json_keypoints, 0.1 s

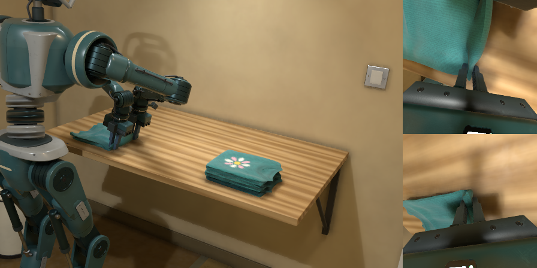R 437 -81 819, 1 22 -97, 0 -97 -22, 14. L 305 -87 819, 1 23 -97, 1 -97 -23, 13. Base. Camera -1075 -1221 1544, 83 44 -35, 49 -87 7
{"right": {"points": [436.6, -108.3, 935.8, 437.4, -64.9, 822.6, 437.3, -97.8, 815.0]}, "left": {"points": [303.7, -114.7, 935.6, 305.0, -103.3, 814.9, 304.5, -70.8, 822.6]}, "base": [0.0, 0.0, 0.000]}

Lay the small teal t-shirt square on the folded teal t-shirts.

{"right": {"points": [436.7, -104.9, 934.0, 437.0, -64.9, 820.0, 437.0, -93.1, 813.7]}, "left": {"points": [304.0, -111.6, 933.5, 305.0, -98.4, 813.4, 304.5, -69.5, 820.2]}}
